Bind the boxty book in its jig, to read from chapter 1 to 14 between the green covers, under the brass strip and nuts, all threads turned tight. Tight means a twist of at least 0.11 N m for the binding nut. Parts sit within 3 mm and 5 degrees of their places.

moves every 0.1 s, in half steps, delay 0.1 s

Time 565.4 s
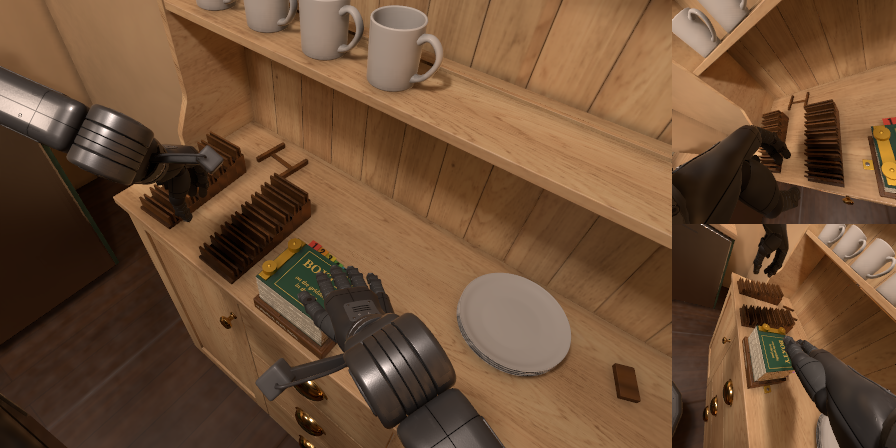C549 R505631312499600504479496598029t556604574i527643597m504653602r482645597l460623585e549589218 L444625370500600499493499400040t515481624i524426625m506426625r490460566l478461560e367565367

hold
hold
hold
hold
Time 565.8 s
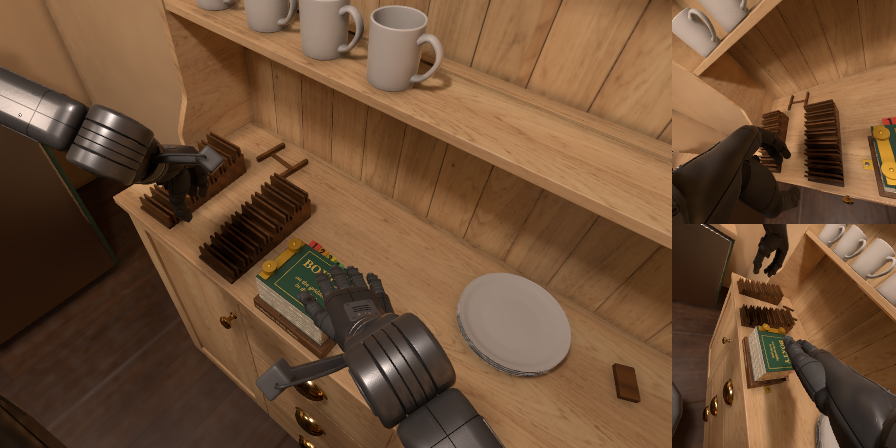C549 R505631312499600504479496598029t556604574i527643597m504653602r482645597l460623585e549589218 L444625370500600499493499400040t515481624i524426625m506426625r490460566l478461560e367565367

done
